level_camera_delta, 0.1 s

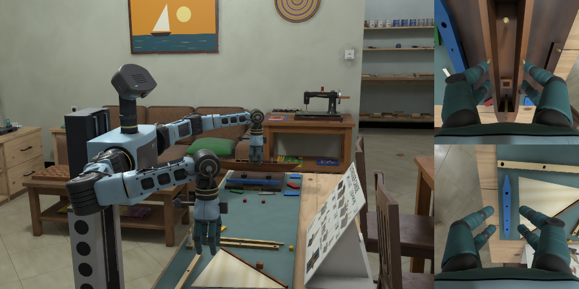R -33 527 1094, 0 100 0, 18 0 98, 39, tips 19 -28 131, 19 27 131, -19 28 131, -19 -27 131. L 178 577 2092, 0 100 0, 21 0 98, 48, tips 19 31 130, 19 -33 131, -19 -33 131, -19 32 131. Base. Camera 687, 0 23 97, 100 2 0

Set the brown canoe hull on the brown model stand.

R500500500500500500501t500500500i500500500m500500500r500500500 L500502500500500500485t500474492i500541483m500541483r500460483 B500500500
